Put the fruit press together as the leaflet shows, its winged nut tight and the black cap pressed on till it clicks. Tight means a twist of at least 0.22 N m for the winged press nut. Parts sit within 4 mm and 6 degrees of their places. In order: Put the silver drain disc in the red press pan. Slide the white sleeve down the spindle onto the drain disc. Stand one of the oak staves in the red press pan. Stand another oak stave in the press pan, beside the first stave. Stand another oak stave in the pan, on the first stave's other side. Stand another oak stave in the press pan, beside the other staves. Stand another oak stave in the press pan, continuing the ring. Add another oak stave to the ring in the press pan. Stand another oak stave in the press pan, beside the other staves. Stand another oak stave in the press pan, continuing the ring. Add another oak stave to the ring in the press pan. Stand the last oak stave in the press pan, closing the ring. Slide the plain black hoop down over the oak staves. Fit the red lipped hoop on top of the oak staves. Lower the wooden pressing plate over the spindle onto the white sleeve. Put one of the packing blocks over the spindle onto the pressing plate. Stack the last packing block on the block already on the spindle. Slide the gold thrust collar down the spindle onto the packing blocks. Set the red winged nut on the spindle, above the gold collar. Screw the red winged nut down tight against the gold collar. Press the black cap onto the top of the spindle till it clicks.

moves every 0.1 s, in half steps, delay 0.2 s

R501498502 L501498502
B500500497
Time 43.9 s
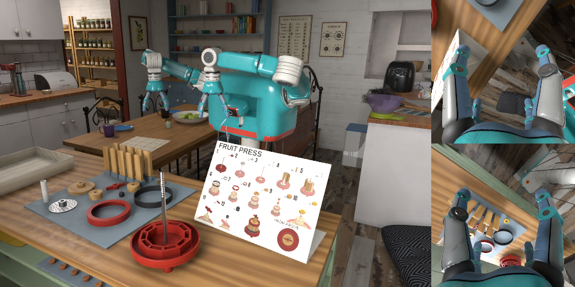C518 R431574628500600500577500437126t500427623i572500623m500572623r428500623e415523699 L499567566501600499423501564126t500573623i573500623m500427623r427500623e565524539

B498500489
B496500476
B495500464
B494498455
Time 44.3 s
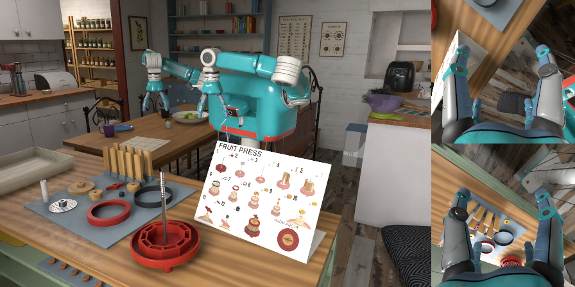C518 R431574630500600500576500435126t500427623i572500623m500572623r428500623e416523700 L497567567501600499425501566126t500573623i573500623m500427623r427500623e564524539

R499498502 L498496501 B492497446
B490496435
B490495425
R503496505 B489492419
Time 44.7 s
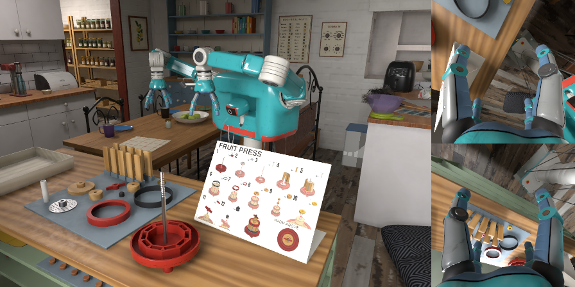C518 R432574647500600500567500426126t500427623i572500623m500572623r428500623e425523716 L489567575501600499434501575126t500573623i573500623m500427623r427500623e553524539

B488490414
L500498500 B489489406
B490487402
R499498502 B491484404
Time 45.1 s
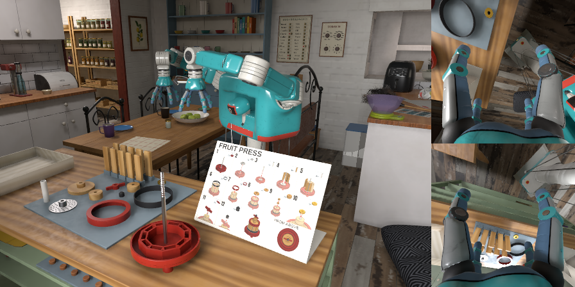C518 R437574671500600500552500414126t500427623i572500623m500572623r428500623e443524740 L479566590501600499449501586126t500573623i573500623m500427623r427500623e535524542

B492482408
B492480414
B493478424
B494476431
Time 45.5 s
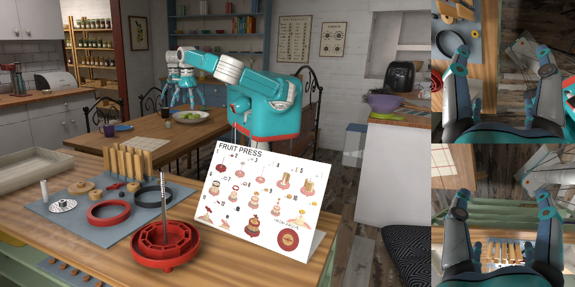C518 R447574697500600500531500405126t500427623i572500623m500572623r428500623e468524763 L470566609500600499470501595126t500573623i573500623m500427623r427500623e513524549

B496474444
R498498499 B497472459
B498470477
R499498496 L501498496
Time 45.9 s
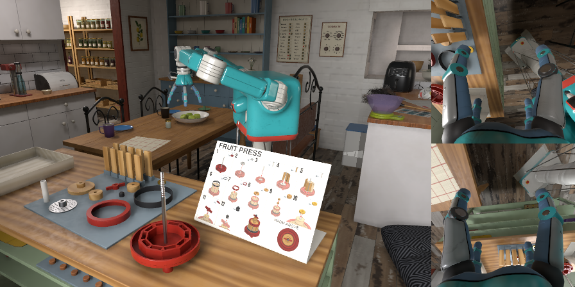C518 R456573714500600500515500401126t500427623i572500623m500572623r428500623e490523777 L465566623500600499486501599126t500573623i573500623m500427623r427500623e497524558

hold
hold
hold
hold
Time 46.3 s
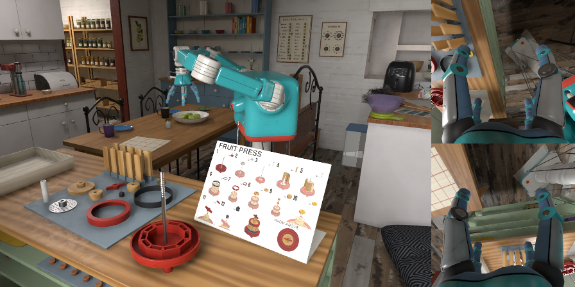C518 R457574717500600500512500401126t500427623i572500623m500572623r428500623e495524779 L463567625500600499489501599126t500573623i573500623m500427623r427500623e493524560

B501500499
B507500492
B516500478
B526499466
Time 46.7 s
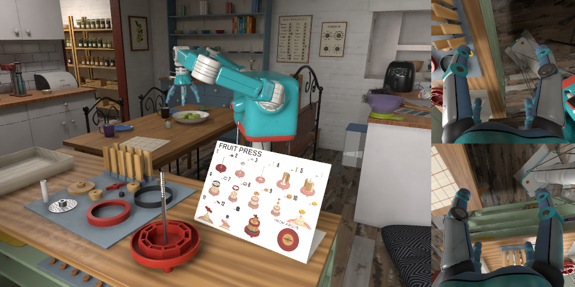C518 R456573716500600500513500401126t500427623i572500623m500572623r428500623e494523779 L463566624500600499488501599126t500573623i573500623m500427623r427500623e493524560

R496502505 B536499467
L496500499 B545498456
B552497446
B558495441
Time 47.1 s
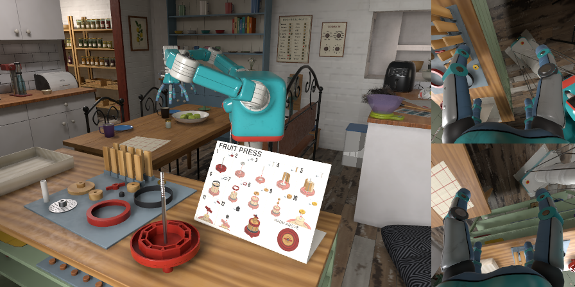C518 R452574729500600500499500400126t500427623i572500623m500572623r428500623e497524785 L446566637500600499502501600126t500573623i573500623m500427623r427500623e471524567

L498498506 B561494441
B561492443
B559491447
R504496501 B555489455
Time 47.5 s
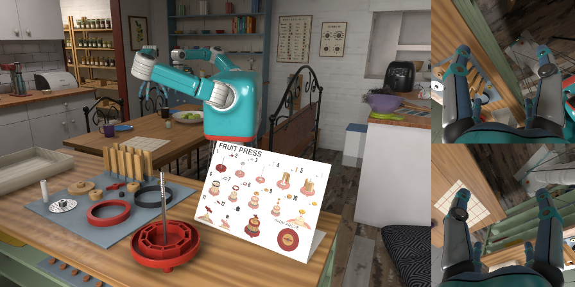C518 R444574750500600500477500403126t500427623i572500623m500572623r428500623e501524794 L418567662500600499524501597126t500573623i573500623m500427623r427500623e428524588

B548488464
B540486473
B530485485
R504496495 L505496495 B519484498
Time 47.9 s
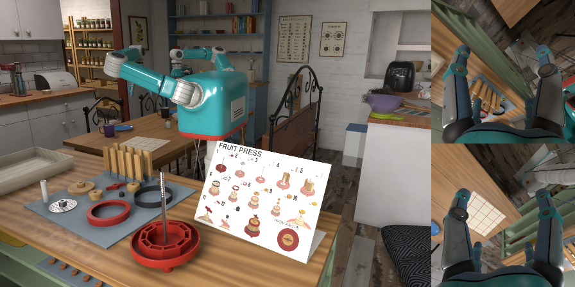C518 R440574769500600500458500409126t500427623i572500623m500572623r428500623e505524801 L397567688500600499543501590126t500573623i573500623m500427623r427500623e391524614

B508482511
hold
hold
hold
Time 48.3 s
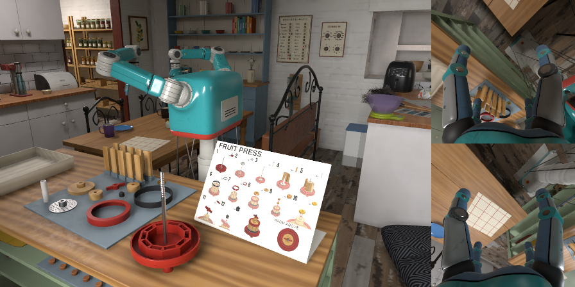C518 R436574774500600500455500411126t500427623i572500623m500572623r428500623e504523804 L391567694500600499546501589126t500573623i573500623m500427623r427500623e379524625

R503498503
R502498501
hold
hold
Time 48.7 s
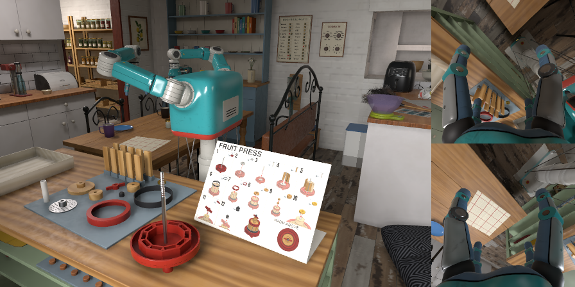C518 R436574773500600500456500410126t500427623i572500623m500572623r428500623e501523805 L391567693499600499545501589126t500573623i573500623m500427623r427500623e380524622

L502496499
hold
L501498496t500497500i497500500m500503500r503500500 B500500500
L494506477t500489500i489500500m500511500r511500500
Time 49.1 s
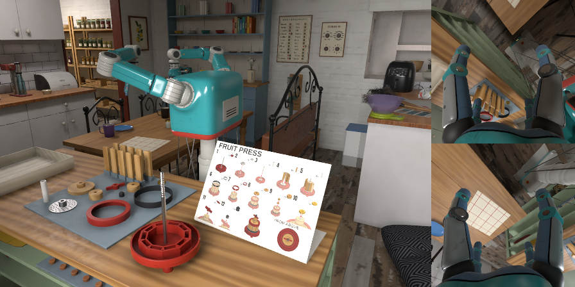C518 R436574773500600500456500410126t500427623i572500623m500572623r428500623e501524805 L391567693500600499545501590126t500573623i573500623m500427623r427500623e381524622

L486518452500498500500t500488500i488500500m500512500r512500500
L478526425t500490500i489500500m500511500r511500500
L472532409500496500500t500493500i489500500m500511500r511500500
L469534404t500494500i489500500m500511500r511500500
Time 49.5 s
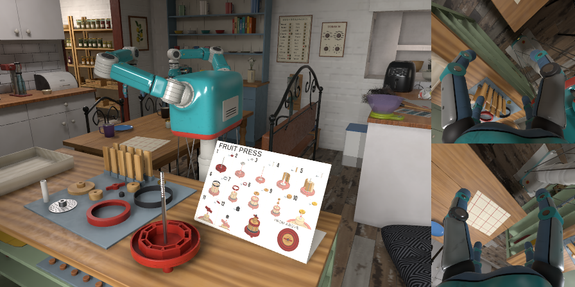C518 R435574773500600500456500410126t500427623i572500623m500572623r428500623e501524805 L389569686500600499544501590110t500562623i562500624m500438624r438500624e379525617

L470536402500496500500t500495500i489500500m500511500r511500500
L472536403t500495500i489500500m500511500r511500500
L472534403500496500500t500493500i489500500m500511500r511500500e522514402
L471534404t500492500i488500500m500512500r512500500
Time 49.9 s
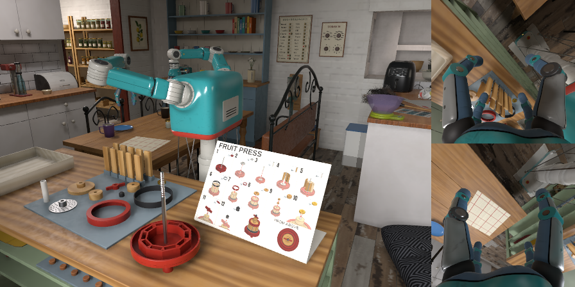C518 R436574773500600500456500410126t500427623i572500623m500572623r428500623e501524805 L383576668500600499542501591092t500555624i551500623m500449623r449500623e378530596

L469534404499496502500t500491500i488500500m500512500r512500500
L469534404t500491500i488500500m500512500r512500500
L470534402498496499500t500491500i488500500m500512500r512500500
L471534404t500488500i494500500m500506500r506500500
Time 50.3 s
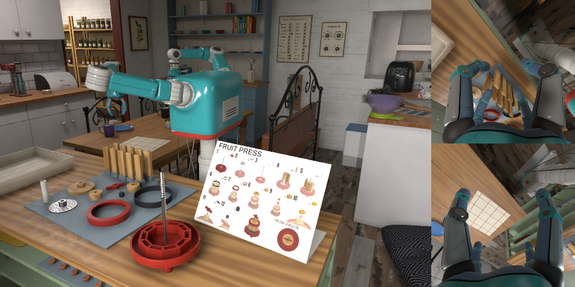C518 R436574773500600500456500410126t500427623i572500623m500572623r428500623e501524805 L376586645499600500539500592068t500545624i536500624m500464624r464500624e385534575

L471536404500498500500t500487500i495500500m500505500r505500500
L471536404499496502500t500492499i496500499m500504499r504500499
L470534402t500490497i482500494m500518494r518500494
L469534404500496500500t500497499i498500499m500502499r502500499
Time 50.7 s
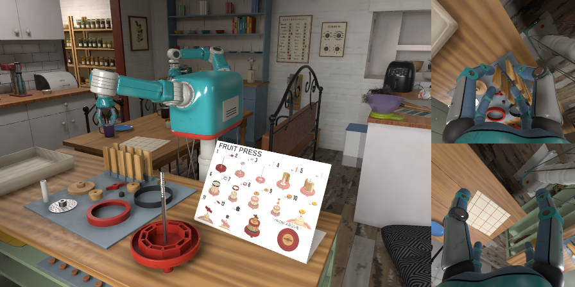C518 R436574773500600500456500410126t500427623i572500623m500572623r428500623e501524805 L370594624500600500537500593045t500531624i528500624m500472624r472500624e396536559

L469534404t500490497i488500495m500512495r512500495
L469534404500498500500t500500501i507500502m500492502r493500502
L472534403499496502500
L472536403t500504502
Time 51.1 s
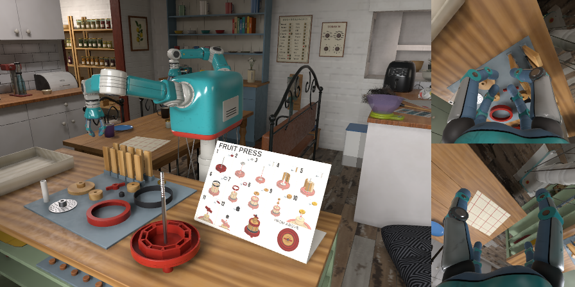C518 R436574773500600500456500410126t500427623i572500623m500572623r428500623e501524805 L363602603500600500535500594026t500523621i517500620m500483620r483500620e407535548

L472536403498496499500
L474536403i502500501m500499501r498500501
L475534404499496502500
L482534401
